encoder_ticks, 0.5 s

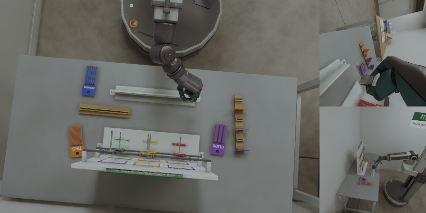R joints -14 73 22 55 -49 -134, 599 260 894, 63 17 -76, -27 96 0, 4, tips 15 31 122, 16 68 123, 7 33 72, -8 29 66, -17 30 58. Torso joints 702. Base. Camera 777 204 2066, -9 -3 -99, -34 94 0
1884,2880,22,2671,1496,518,4,15,31,122,16,68,123,7,33,72,-8,29,66,-17,30,58,702,0,0,2048

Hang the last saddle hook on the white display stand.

1894,3020,65,2592,1393,653,0,16,45,117,17,54,120,7,33,70,-8,29,64,-16,31,58,702,0,0,2048
